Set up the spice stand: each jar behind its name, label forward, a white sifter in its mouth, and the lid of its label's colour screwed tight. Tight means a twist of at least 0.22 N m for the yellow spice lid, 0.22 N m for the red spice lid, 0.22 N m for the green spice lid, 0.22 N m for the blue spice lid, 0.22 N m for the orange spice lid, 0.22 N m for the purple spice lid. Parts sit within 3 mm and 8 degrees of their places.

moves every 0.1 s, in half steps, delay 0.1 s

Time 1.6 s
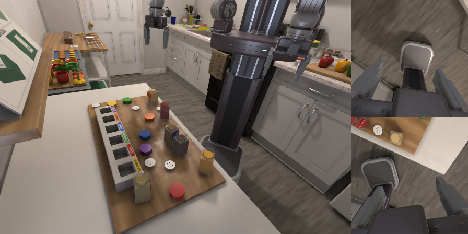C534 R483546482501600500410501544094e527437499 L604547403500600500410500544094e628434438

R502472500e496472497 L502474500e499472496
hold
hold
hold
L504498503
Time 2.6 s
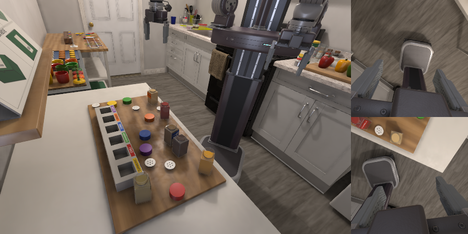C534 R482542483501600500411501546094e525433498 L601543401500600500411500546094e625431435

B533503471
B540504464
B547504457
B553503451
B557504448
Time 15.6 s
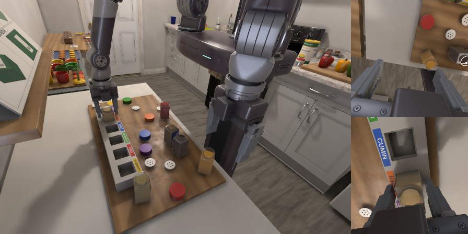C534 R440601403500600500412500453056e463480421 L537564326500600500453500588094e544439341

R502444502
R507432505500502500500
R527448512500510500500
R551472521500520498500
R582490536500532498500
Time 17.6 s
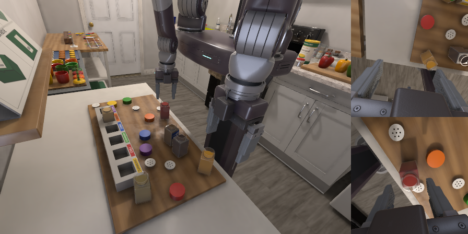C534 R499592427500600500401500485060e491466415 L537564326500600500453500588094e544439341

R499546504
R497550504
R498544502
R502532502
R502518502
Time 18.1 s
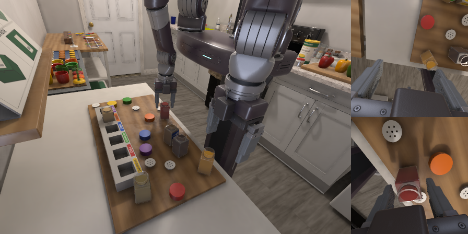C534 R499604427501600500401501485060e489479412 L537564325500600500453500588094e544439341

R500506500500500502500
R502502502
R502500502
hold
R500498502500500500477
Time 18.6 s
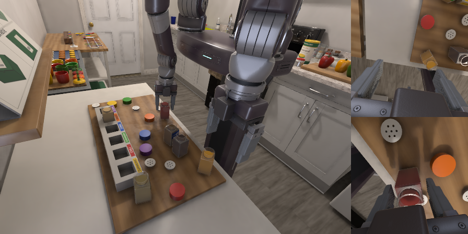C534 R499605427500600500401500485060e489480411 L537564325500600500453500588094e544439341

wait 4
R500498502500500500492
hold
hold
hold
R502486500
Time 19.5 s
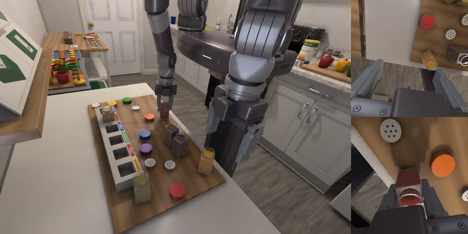C534 R499604427500600501401500485043e489480411 L537564325500600500453500588094e544439341

R499468494500504500500
R488446474500518500500
R475432446500532500500
R461448418500534500500
R450474396500530500500
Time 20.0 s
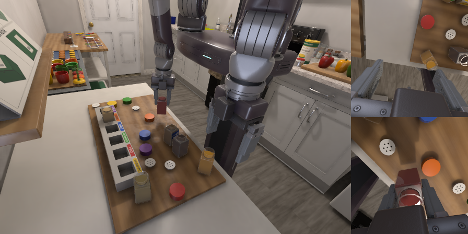C534 R493592416500600501400500504043e492465413 L537564326500600500453500588094e544439341

R448490385498528498500
R448496385498528500500
R445496387498540502500
R445496387498558502500
R447496387498570500500
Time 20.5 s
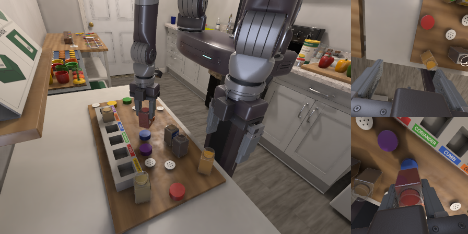C534 R477591381500600501411500546043e490468405 L537564325500600500453500588094e544439341

R449496390498574500500
R450496394498572502500
R455498405498566502500
R469498433498548502500
R485498466496526499500
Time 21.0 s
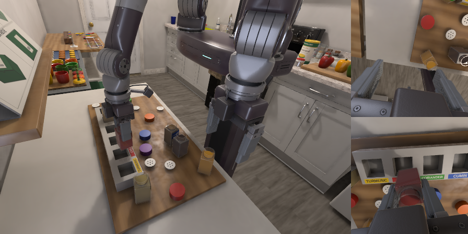C534 R466591356500600501450499587043e487481398 L537564325500600500453500588094e544439341

R494498487496512499500
hold
hold
hold
R500512502
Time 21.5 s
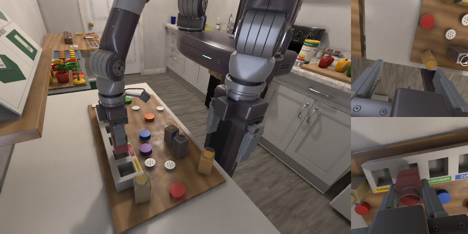C534 R466591355500600500453500588043e486482397 L537564326500600500453500588094e544439341

R500524502
R500534502
R500536502500500502500
R500532502
R502524502
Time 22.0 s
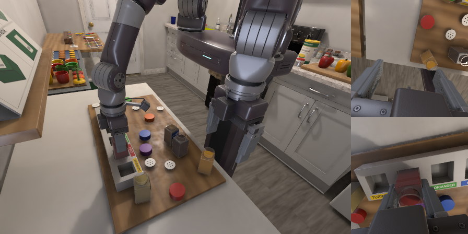C534 R465601355500600501453499588043e486490396 L537564325500600500453500588094e544439341

R500512502
R500504502
R500500502
hold
hold
R502498502500500500513
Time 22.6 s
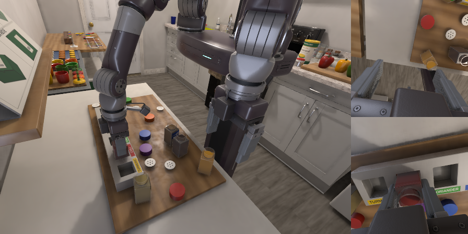C534 R465603355500600500453500588043e486492396 L537564325500600500453500588094e544439341

hold
hold
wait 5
R499498504
hold
hold
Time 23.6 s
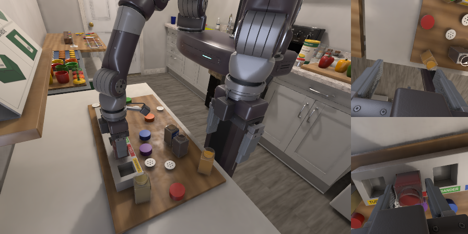C534 R465603355500600500453500588056e486492396 L537564325500600500453500588094e544439341

hold
R502486502 L501510510500490502466
R501470504 L501526518500478502500
R501442504 L503558535500452500500e465548461
R499418508500498500500 L503586549500426500500e449578448
R496420528500490500500 L501586551500410500500e449586458
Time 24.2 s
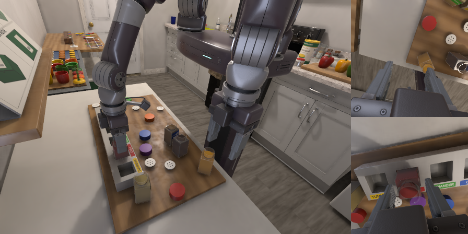C534 R465593355500600500453500588056e486481397 L537574331500600500431500572060e537449333

R494438556502482498500 L502568543500404502500e461576476
R492462586502470498500 L503538539498400502500e475546492
R488484611502462500500e490470525 L501512535500398502500e479520503
R487496623500462500500e478462555 L502500531500398502500
R486500627500462500500 L502498527500398500500
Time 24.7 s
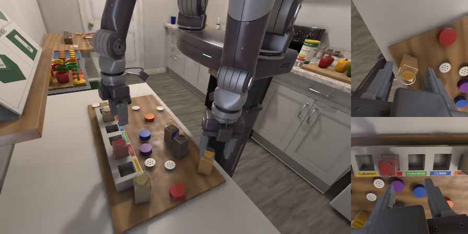C534 R463582375500600500433500574056e483465409 L537587341500600500401500488060e530461331

R486500627502464500500 L502498527500400500500
R486500625502466500500 L500498526500402500500
R486500625502474500500 L501500524500404500500
R486500625504484501500 L503502523500412502500
R486500627504498501500 L503510519500438502500
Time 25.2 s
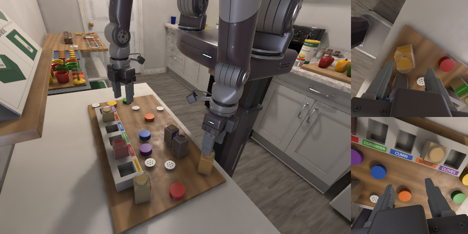C534 R458582408500600499414500552056e475458426 L538587347501600500450500413060e526462335

R486500627502510500500 L503518510500466500500
R486500625502520500500 L501512504500486500500
R486500627502524498500 L500502502
R486498627502528500500
R486500625502530500500 L502498502500500500500
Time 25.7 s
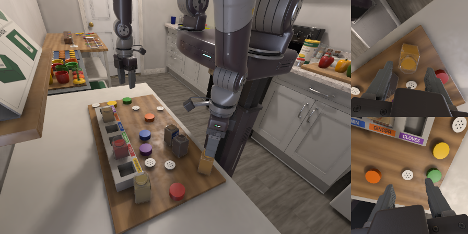C534 R454582442500600500422500563056e466456449 L538590349500600500472500404060e525465335

R486500625500530500500
R484498625500530500500
R485496623500528500500
R484496625500526500500
R487498619502524500500
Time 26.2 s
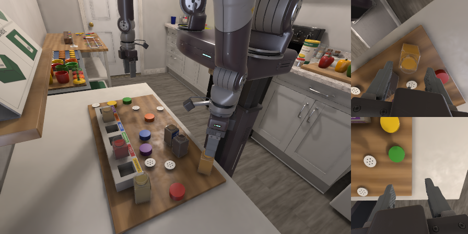C534 R450582474500600500442501581056e463456476 L538590349500600500472500404060e525465335

R491498608502520500500e518510573 Le498500500
R496498574502512500500
R498498542502506500500
R499498518
R501498506
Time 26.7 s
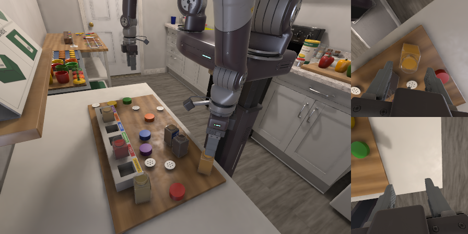C534 R448582494500600499453501588056e465458488 L538589349500600500472500404060e525465335

hold
hold
hold
hold
R502498498
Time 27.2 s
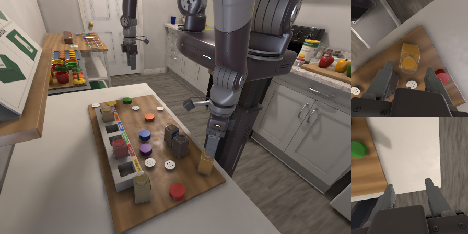C534 R447582495500600500453500588056e465458488 L538589349500600500472500404060e525465335

R503498496
hold
hold
hold
L500518500
L500536500
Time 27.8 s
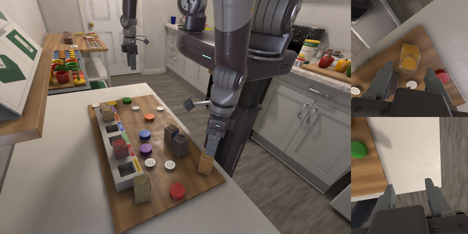C534 R447582494500600500453500588056e465457487 L538590349500600500472500404060e524467334

L502548500
L502552500
L502544500
L502534502
L502520500
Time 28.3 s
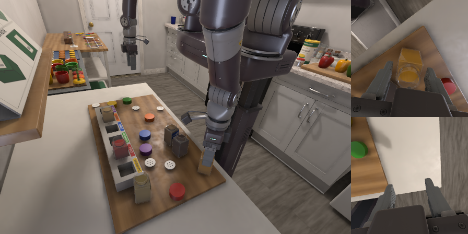C534 R447582494500600500453500588056e465457487 L537603349501600500472500404060e521481332

L502508500
hold
hold
L502498500500502500477
hold
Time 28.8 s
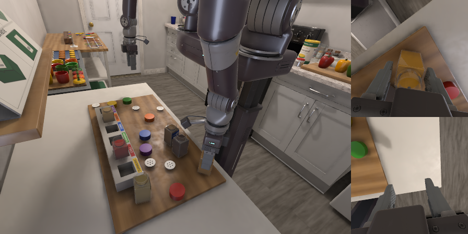C534 R447582494500600500453500588056e465457487 L537605349500600500471500404060e521482331

hold
hold
hold
L502500498500500500492
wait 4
L500488500
L498472500500506500500
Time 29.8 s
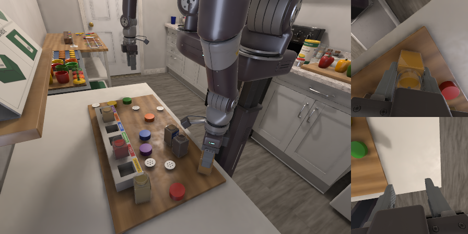C534 R447582494500600500453500588056e465457487 L537604349501600500471500404044e521481332

L486450498500528500500
L472434496500552500500
L456446494500574500500
L439470489500592500500
L417488486502596500500
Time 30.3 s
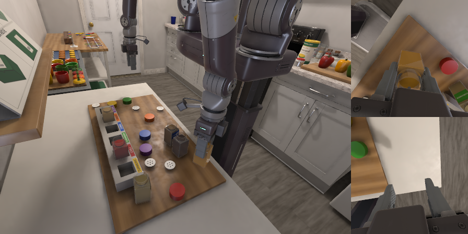C534 R448582494500600500453500588056e465457487 L527591348501600499425500434044e517465340

L402496482502590500500
L392498481500582500500
L387498482500574502500
L390498480502576502500
L396498479500584502500
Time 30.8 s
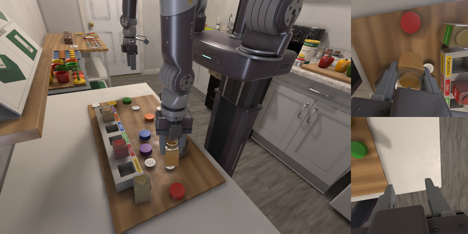C534 R447582494500600500453500588056e465457487 L501591343501600500400501498044e507465348

L409498483500594502500
L423498487500598502500
L431498486500594502500
L441498488500584502500
L463498493500558500500
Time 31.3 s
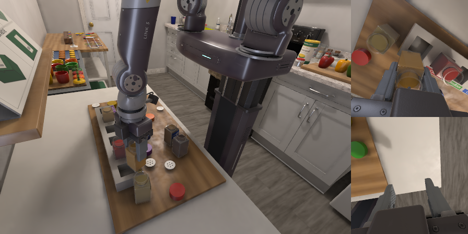C534 R447582494500600500453500588056e465457487 L478591339501600500434500575044e501469351

L480498497500532500500
L492498499500512502500
L500498498
L504498499500500500500
hold
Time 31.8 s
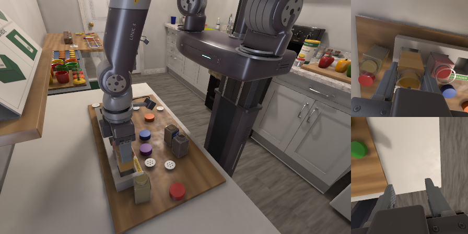C534 R447582494500600500453500588056e465457487 L473591338500600500452500588044e500470351

L502500500
L502510498
L504522499
L502532498
L502536498
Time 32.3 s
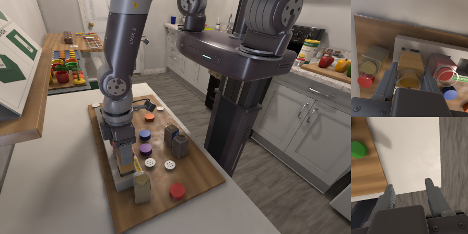C534 R447582494500600500453500588056e465457487 L473595338501600500452500588044e499475350

L502530498
L504522501
L502512500
L502504500
hold
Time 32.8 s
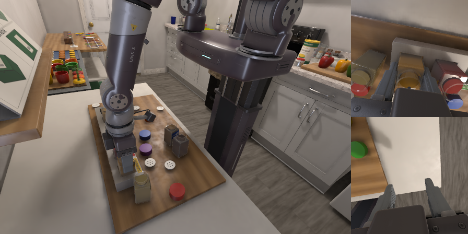C534 R447582494500600500453500588056e465457487 L473602338500600500452500588044e498480350

hold
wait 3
L504498499
hold
hold
L502500498500500500513
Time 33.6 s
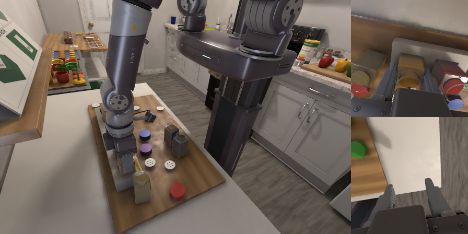C534 R447582494500600500453500588056e465457487 L474602338500600500452500588044e498480350

hold
hold
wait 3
L502484500
L502468500500500500504
L504446499
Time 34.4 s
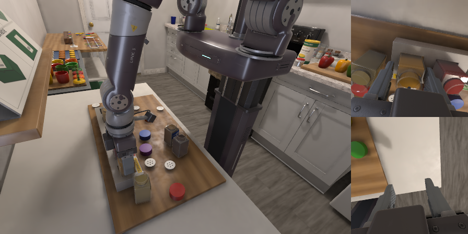C534 R447582494500600500453500588056e465457487 L474600338501600500452500588057e499477350

L507432495500502500500
L519446480500508500500
L536472463500514500500
L555490441500520500500
L564498430500522500500
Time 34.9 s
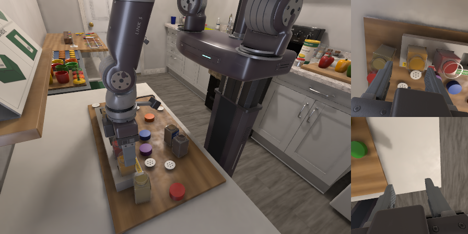C534 R447582495500600500453500588056e465457487 L479588332500600500459500591061e506467345

L552508447500518500500
L533514468500510498500
hold
L505502497498502500500
hold
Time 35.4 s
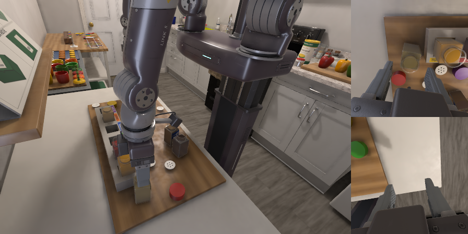C534 R448582494500600500453500588056e465457487 L488590322500600501470500595061e509468339

hold
L502516500
L502534500
L500546500
L500552500
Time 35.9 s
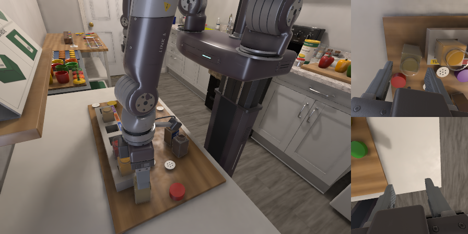C534 R448582494500600500453500588056e465457487 L488595322500600500470500595061e508474338

L502546500
L502534500
L502518500
L502508500
hold
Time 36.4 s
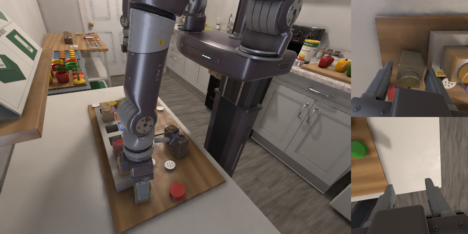C534 R447582494500600500453500588056e465457487 L488605323500600500470500596061e506481337

hold
L502498500500500500477
hold
hold
hold
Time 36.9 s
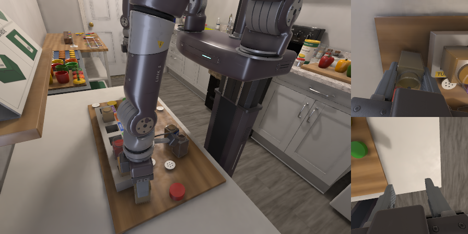C534 R447582494500600500453500588056e465457487 L488605323501600500470500596044e506481337

hold
L502498500500500500492
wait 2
L502488500
L502474500
L504446501
L502418500
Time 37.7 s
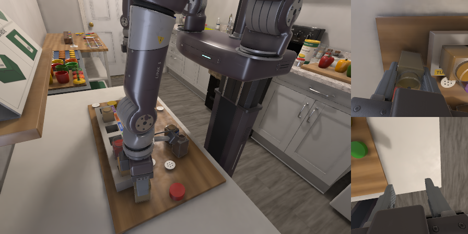C534 R447582494500600500453500588056e465457487 L488601323501600500470500596044e507476338

L497398508
L489394523502498500500
L469404550502496500500
L451420578502494500500
L438450596500490500500
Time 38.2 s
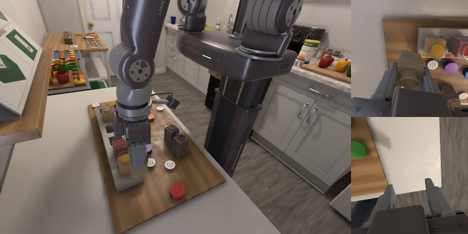C534 R448582494500600500453500588056e465457487 L481574333500600500467500595044e510455350

L435478604502490498500
L435494604502490500500
L433506604502488502500
L437532600502486502500
L443558591502486502500
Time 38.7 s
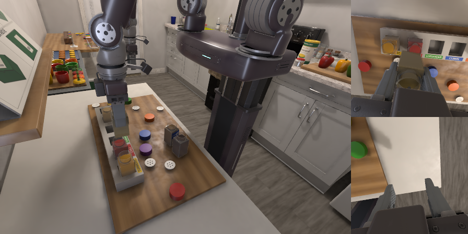C534 R447582494500600500453500588056e465457487 L464573357501600499458501591044e500458368

L458576567502490502500
L479580537
L494560515502498502500
L499534504
L502512500
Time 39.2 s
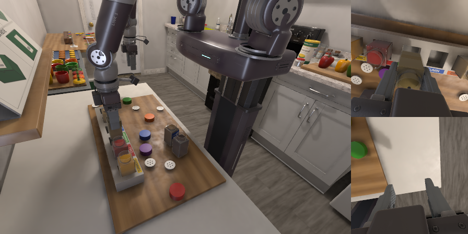C534 R447582494500600500453500588056e466457487 L456590370501600500452500588044e493474374

hold
L502498500
hold
L502500498
L502510498
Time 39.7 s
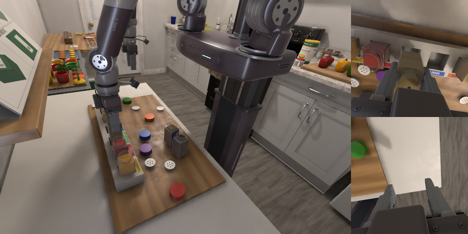C534 R447582494500600500453500588056e465457487 L456592370500600500453500588044e493474374

L500522498
L500532498
L502536498
L504530501
L502522500
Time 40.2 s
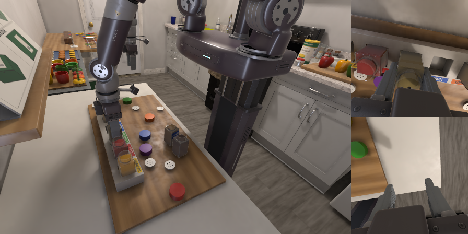C534 R447582494500600500453500588056e465457487 L456600370500600500453500588044e491482374

L502512500
L502504498
hold
hold
L502500498500500500513
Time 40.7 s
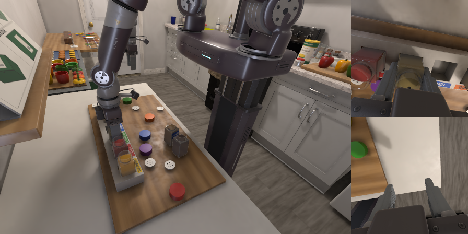C534 R447582494500600500453500588056e465457487 L456602370500600500452500588044e490484374

hold
hold
hold
hold
hold
L504486501
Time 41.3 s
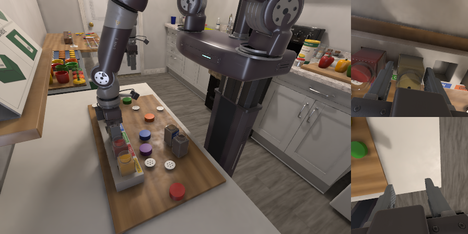C534 R447582494500600500453500588056e465457487 L456602370500600500452500588057e490484374

L504472501500500500504
L502450500
L506434499500504500500
L518444503500514500500
L533464507500530500500
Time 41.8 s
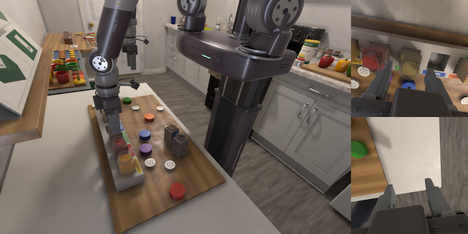C534 R447582494500600500453500588056e465457487 L458589370500600500459500591061e493472374

L561484513500556498500
L586494518500582498500
L600500522500594500500
L608500525500596500500
L611498526500580498500
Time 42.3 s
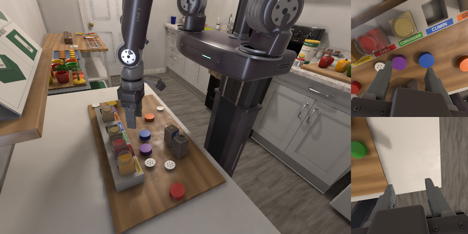C534 R447582494500600500453500588056e465457487 L480588376500600500529500596061e500463377

L613498526500562498500e516484518
L608500523500550500500
L594502521500540500500
L569508514500526498500
Re502500500 L537512507500514498500e491514509
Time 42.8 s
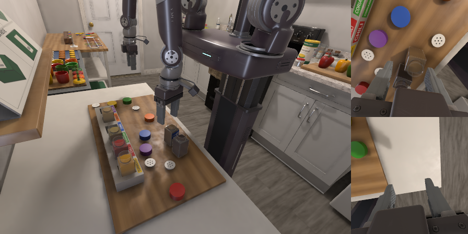C534 R447582494500600500453500588056e465457488 L505589382500600500567500574061e503461382

L516510502
hold
hold
hold
L502516498500502500500
